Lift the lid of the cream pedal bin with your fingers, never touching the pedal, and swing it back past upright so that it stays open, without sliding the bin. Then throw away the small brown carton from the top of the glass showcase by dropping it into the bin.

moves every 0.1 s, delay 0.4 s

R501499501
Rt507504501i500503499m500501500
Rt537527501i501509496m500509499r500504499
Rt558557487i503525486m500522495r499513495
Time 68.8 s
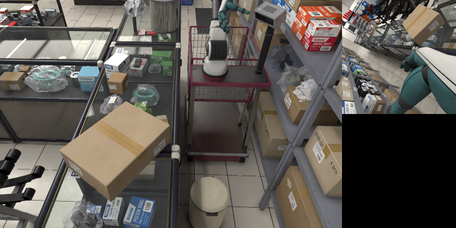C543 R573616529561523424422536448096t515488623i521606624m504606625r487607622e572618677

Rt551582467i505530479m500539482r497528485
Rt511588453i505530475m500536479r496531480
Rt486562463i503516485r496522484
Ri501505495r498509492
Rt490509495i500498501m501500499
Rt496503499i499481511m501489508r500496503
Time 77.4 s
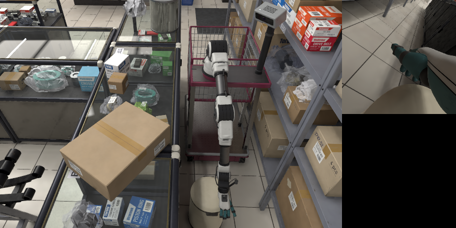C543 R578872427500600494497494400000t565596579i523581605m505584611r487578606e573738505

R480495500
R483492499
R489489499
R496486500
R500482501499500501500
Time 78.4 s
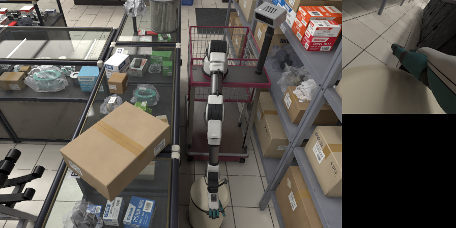C543 R563868427499600492497492400000t565596579i523581605m505584611r487579606e560735505

R501461512498500500500
R500457515497500500500
R500455518497500500500
R501457521498500500500
R502458524498500500500
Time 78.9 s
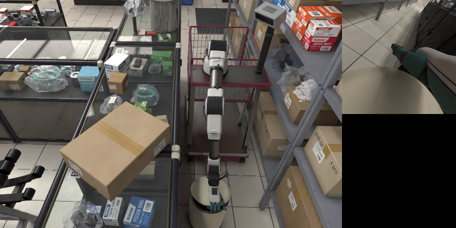C543 R563853431499599489497489401000t565596579i523581605m505584611r487579606e556716499

R501460528497500500500
R501463531497500500500
R501465534498500500500
R502468536498500500500
R502470538498500500500
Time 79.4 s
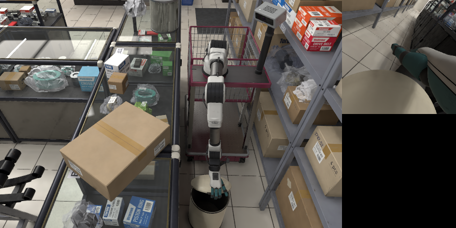C543 R564833440499599484497484401000t565596579i523580605m505584611r487579606e554696497

R502473541497500500500
R501477542497500500500r500499500
R501481542
R502485539498500500500
R502489535498500501500
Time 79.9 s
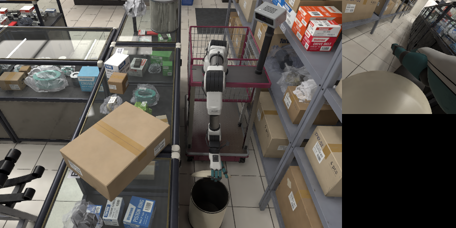C543 R564815460499598479497479402000t565596579i523580605m505584611r487579606e551676500

R502492533498500501500
R501495528e493506500
R501496526499500500500e492508500
R501497523499500500500r500500499e495508500
R502498521499500500500e498509499
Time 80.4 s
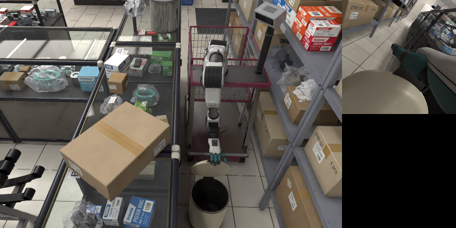C543 R565808479499597475497475403000t565596579i523580605m505584611r487578606e549674500

R501499518499500500500e498509499
R501498514499500500500
R501498508r500500501
hold
hold
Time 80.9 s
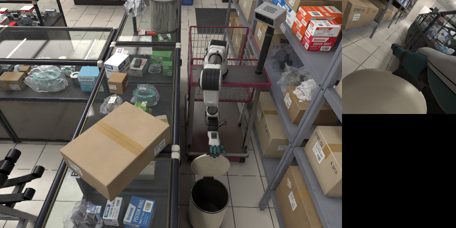C543 R565808491499596473497473404000t565596579i523580605m505584611r487578605e547678500

hold
hold
R500499501
R501500501
hold
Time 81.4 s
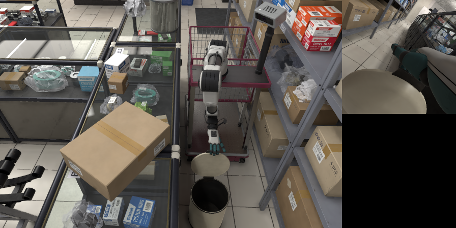C543 R565807492499596473497473404000t565596579i523580605m505584611r487578606e547679500

hold
R500497500
R500488498499501500500
R500477496498503500500
R499466494496508499500
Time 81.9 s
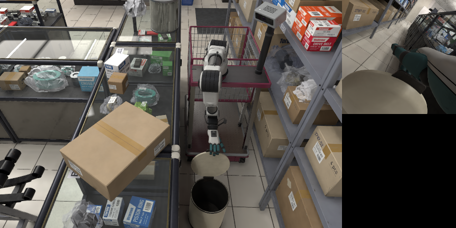C543 R565808493499596473497473404000t565596579i523580605m505584611r487578606e547679500

R498459493494513499500
R497459494493517498500
R497463496492518498500
R495467497491518499500
R495468498491518499500
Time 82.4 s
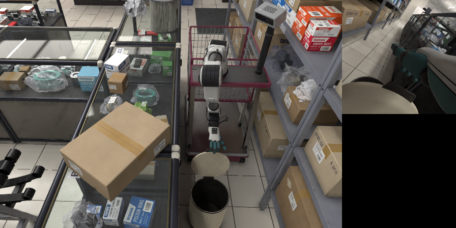C543 R564796490497595468487468406000t565596579i523580605m505584611r487578606e547669502

R495469499492518499500
R494469499492518499500
R493469500492519499500e497488505
R492469501492519498500
R491468502491518498500
